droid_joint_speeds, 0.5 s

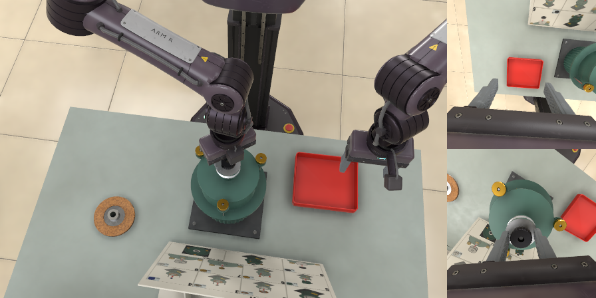R joints 103 10 -110 93 -71 11 137, 455 6 283, 0 0 -100, -59 81 0, 42. L joints 131 53 -136 110 -71 18 -39, 458 296 348, 0 0 -100, 2 -100 0, 79. Torso joints 855. Base. Camera 842 75 1178, -42 -8 -90, -16 99 -2

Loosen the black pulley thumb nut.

[0.11, -0.04, -0.13, 0.03, 0.14, 0.10, -0.59, 0.81, 0.00, 0.00, 0.00, 0.00, 0.00, 0.00, 0.00, 0.28, -0.001, 0.000, 0.000, 0.000]
